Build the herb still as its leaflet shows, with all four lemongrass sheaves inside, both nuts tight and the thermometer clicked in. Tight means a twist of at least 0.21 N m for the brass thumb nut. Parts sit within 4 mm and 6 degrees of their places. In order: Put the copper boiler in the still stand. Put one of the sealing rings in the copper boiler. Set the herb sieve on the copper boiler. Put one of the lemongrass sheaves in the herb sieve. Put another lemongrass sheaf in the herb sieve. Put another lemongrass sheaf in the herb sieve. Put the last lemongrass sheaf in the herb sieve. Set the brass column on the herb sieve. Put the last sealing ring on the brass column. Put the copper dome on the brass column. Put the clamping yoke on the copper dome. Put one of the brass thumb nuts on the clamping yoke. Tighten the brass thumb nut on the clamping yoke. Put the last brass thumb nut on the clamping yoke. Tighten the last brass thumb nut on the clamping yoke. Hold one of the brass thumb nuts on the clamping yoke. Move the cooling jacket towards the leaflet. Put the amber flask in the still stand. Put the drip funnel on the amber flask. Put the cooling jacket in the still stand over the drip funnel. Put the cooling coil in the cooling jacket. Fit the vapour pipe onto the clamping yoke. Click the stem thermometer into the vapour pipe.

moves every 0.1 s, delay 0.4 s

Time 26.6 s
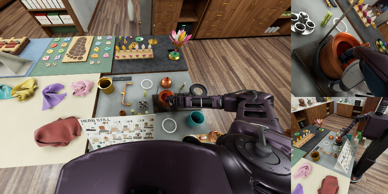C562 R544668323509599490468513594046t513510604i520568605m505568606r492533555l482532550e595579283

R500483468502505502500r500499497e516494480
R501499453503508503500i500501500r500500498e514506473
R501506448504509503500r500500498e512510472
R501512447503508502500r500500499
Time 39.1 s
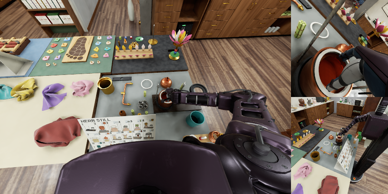C562 R540660335505600502493499600071t513505607i520588605m505587605r492534556l482532550e591581284

R499503499i501519489
R499502499i501519489
Ri501519489
Rt503458479i501519489
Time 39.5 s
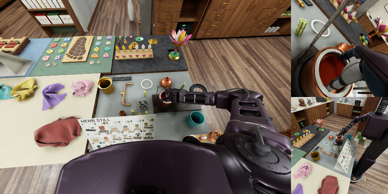C562 R540661335508600499493501600071t512505607i520588605m505587605r492534556l482532550e590582286

Rt503458480i501519489
Rt503458480i501519489
Rt502467488i501513494m499521493
R499500500t501486496i501493500m500495500
R499500502t501491497i500489501m500491500
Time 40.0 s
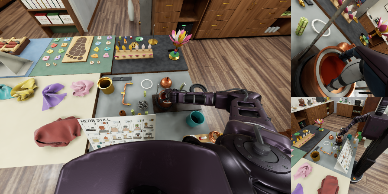C562 R539662335508600499493501600071t512505607i520589604m505588605r492534556l482532550e589582286

R498500502t500494498i500493501m500495500
R498500501t500498498i500494500m500495500
R499500501t500501499m500496500
R499500502t501503500i500497500
Rt501511501i500494501m500494500r500500499
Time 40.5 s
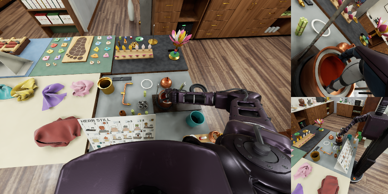C562 R539662336508600499493501600069t512499606i520581605m505581605r492534556l482532550e589583286

Rt500502500i500499500m500499500
R499500500m500501500
Ri500501500
R499499499
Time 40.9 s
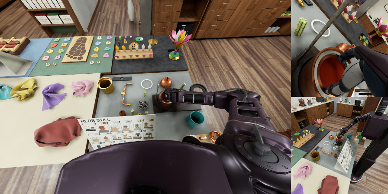C562 R539662336508600499493501600065t512500604i520577605m505577605r492534556l482532550e589583286

R499483500500499500500
R499460500500498500500e513476502
R498445500499497501500e517468501
R496442499499495501500e516468499
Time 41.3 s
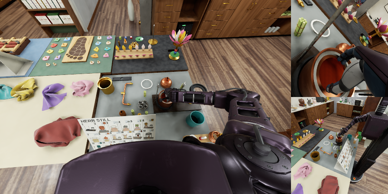C562 R539662337508600499493501600061t512503605i520576605m505576605r492534555l482532550e589583286

R492442498500493501500e513470499
R487443498500493501500
R481445498499493501500
R475448498499493501500
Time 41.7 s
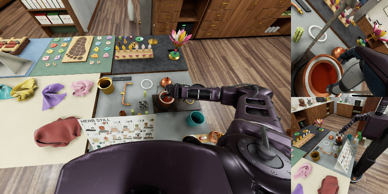C562 R539646337507600499490501599062t512502604i520577605m505577605r492534555l482532550e595572286

R467452497499493501500
R460458495499493501500e482479524
R454474494500494501500e473478530
R448493494500494501500e463480534
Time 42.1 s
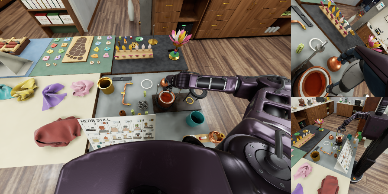C562 R534625336506600500481501598062t512502604i520577605m505577605r492534555l482532550e597564287

R450515495499493501500e459491531
R457532495499493501500e462509523
R466543495500493501500e469525514
R472549495500493501500
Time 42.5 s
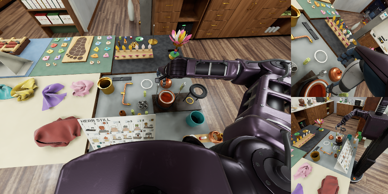C562 R519609335504600500471501596062t512502604i520577605m505577605r492534555l482532550e589555297

R478553496500493502500
R484556497500494502500
R490558498501494502500
R496559498501493501500
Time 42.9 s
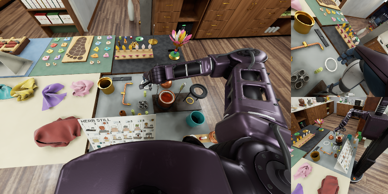C562 R501620333504600499462502593062t512502604i520577605m505577605r492534555l482532550e574557307

R499558498500493501500
R500556499500494501500
R500551499500495501500e489527489
R501543499501496501500e489522491
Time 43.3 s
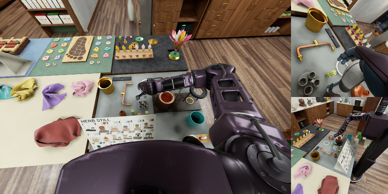C562 R493646332502600499452501588062t512502604i520577605m505577605r492534555l482532550e566577305

R501529499
hold
R500502499
R500500499
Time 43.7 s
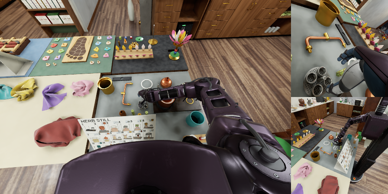C562 R493665332501600499446501584062t512502604i520577605m505577605r492534555l482532550e562586302

Rt500502500i500498500m500498500
Rt500512500i500488500m500488500
R499502500t500512500
R500503499t500511500i500489500m500488500
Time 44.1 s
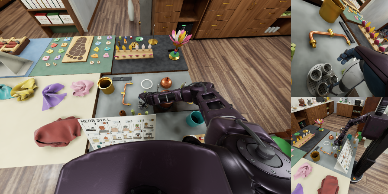C562 R493673332500600500444500583062t512502604i520577605m505577605r492534555l482532550e560590300

R500503499t500509500i500495500m500495500
R500503499t500503500i500495500m500495500
R499503500t500503500i500496500m500496500
R499503500t500504499m500497499
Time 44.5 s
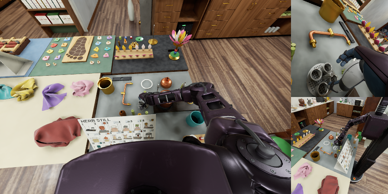C562 R493673332500600500444500583041t512512605i520566605m505566605r492534555l482532550e560590300

R499503499t500501500m500499500
R499503499t501507499i500496499m500497499
R500503499t500500501i500499500m500500501
R499507500t500499500i500501500
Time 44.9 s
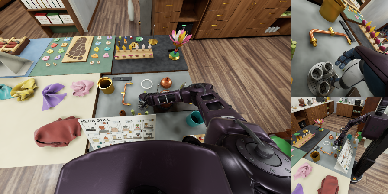C562 R493675332500600500444500583029t512518605i520560605m505559605r492534555l482532550e560591299

R499512499
R499513499t500499500i500501500
R499509499
R499505499
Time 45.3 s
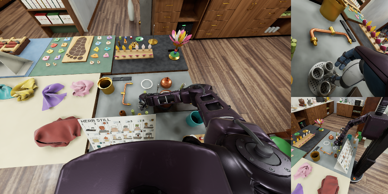C562 R494676332500600500444500583023t513522605i520557605m505558605r492534555l482532550e559592299

hold
hold
Rt500503500i500498500m500497500
Rt500506500i500495500m500494500
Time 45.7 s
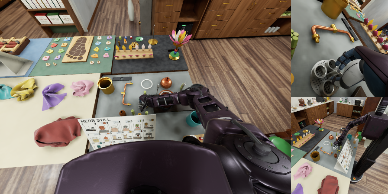C562 R493681332500600500444500583026t513520604i520559605m505559606r492534555l482532550e557595297

hold
Rt500505500i500495500m500494500
Rt500505500i500495500m500494500
Rt500505500i500495500m500494500
Rt500505500i500495500m500494499
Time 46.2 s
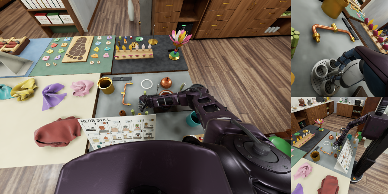C562 R493681332500600500444500583021t513523605i520557605m505556606r492534555l482532550e557595297

Rt500500499i500495500
Rt500500499i500494500m500499499
Rt500505499i500499499m500498499
Rt501511497i499498498m500497498r500500499l500501499
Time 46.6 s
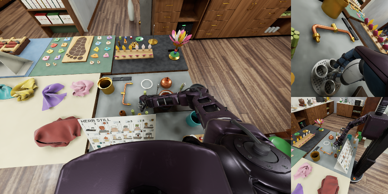C562 R493681332500600500444500583008t513529605i520550605m505548606r492534555l482532550e557595297

Rt501513497m500496498r500500497l501500498
Rt501510497i499496499m500495498l501500498
R499496500l501500498
R499492500i499495498r500500498l500500498
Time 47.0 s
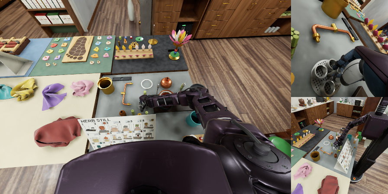C562 R494681332500600500444500583006t513528605i520547606m505547605r492534555l482533550e557595297

R500484500r500500498l500500498
R500475499
R499477499t500510497i498495498r500500498l500501498
Rt500511496i498494498m500494497r500500498
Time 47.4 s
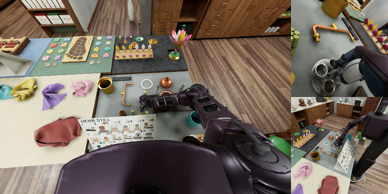C562 R493680332500600500444500583004t513531604i520548606m505547606r492534552l483533547e558594298

Rt500512496m500493497r500500498e499496503
Ri499493498r500501498l500501499
R499499499l500501499
R499498499
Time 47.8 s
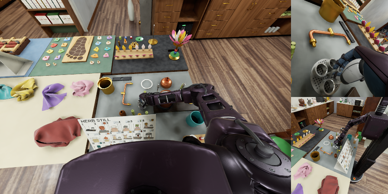C562 R494673332500600500444500583004t513531604i520548605m505547606r492534550l482533545e561590299

R499482499r500501499
R499459499
R502445497501500500500e519468511
R506442492501500499500e521466509
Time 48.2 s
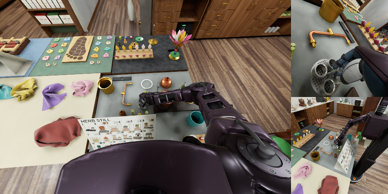C562 R494673332500600500444500583004t513531604i520548605m506547606r492535548l482535544e561590300

R513448483e526470502
R521456473500501499500e532476494
R530469464e537484485
R535483458e539492477
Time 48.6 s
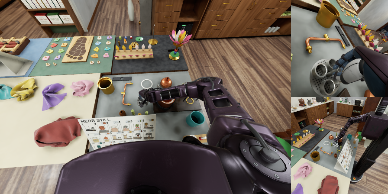C562 R494659331500600501444499583004t513531605i520547605m506547606r492536547l482535543e566582303

R538492455500500500500e538497470
R539498454e539498465
R542500461501501499500e540495461
R546500472e539488456
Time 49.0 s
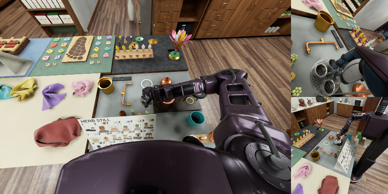C562 R504639319501600502445499584004t513531605i520547605m506547606r492536547l482535543e583571298

R543500497e532480463
R535500526e520478478
R524500548e506480498
R515499556501501499500e497485511
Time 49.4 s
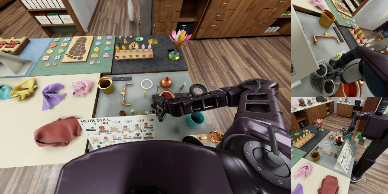C562 R521638303501600503446498584004t513531605i520547605m506547606r492536547l482535543e599569282

R511501557e491491517
R510504553e489495518
R508513540e488501517
R505523525501501500500e488510513
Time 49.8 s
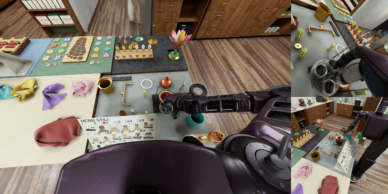C562 R535639315501600503446498584004t513531605i520547605m506547606r492536547l482535543e603561279

R502522510
hold
hold
hold
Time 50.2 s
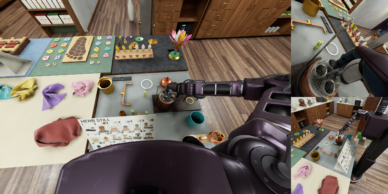C562 R539643334502600503447498585004t513531605i520547605m506547606r492536547l482535543e598561286

hold
R499500499
hold
R498502499501502500500
